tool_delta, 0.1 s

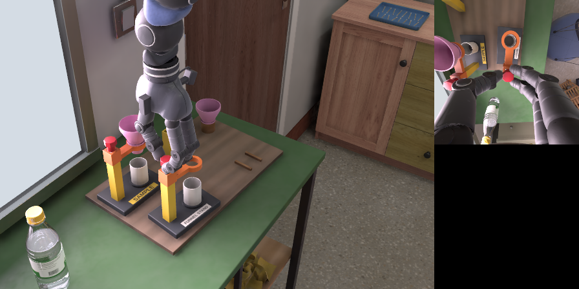R -86 613 745, -1 100 0, 76 0 -65, 12, tips 0 -18 176, 15 15 178, -15 18 178. Base. Camera 804, 1 62 79, 100 -2 0

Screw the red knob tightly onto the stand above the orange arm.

R500500500500500548488t500515493i500487495m500485494 B500500500
